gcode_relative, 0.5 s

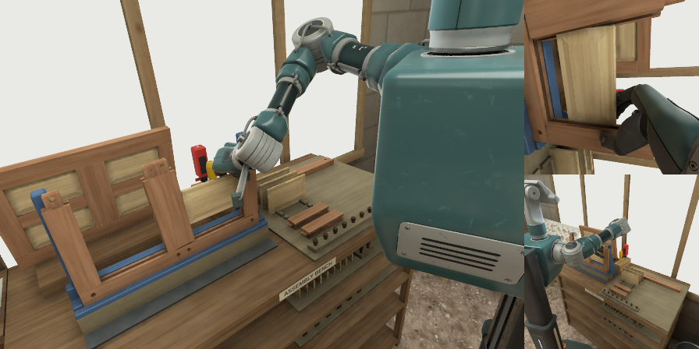R 498 -189 228, 20 -69 -69, 98 13 15, 30, tips 15 25 124, 24 69 125, 6 69 124, -10 40 66, -21 39 59. Base. Camera 69 388 567, 47 -77 -43, -87 -49 -8

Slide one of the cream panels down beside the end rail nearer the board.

G91 G1 X-3.1 Y-0.6 Z-0.7 A0.0 B0.0 C0.0 S0.0
M100 (thumb) 2.4 16.5 -5.8
M100 (index) -1.1 -7.1 -1.4
M100 (middle) 0.0 -7.7 -2.4
M100 (ring) 0.1 -0.2 -0.4
M100 (little) -0.4 0.1 -2.0
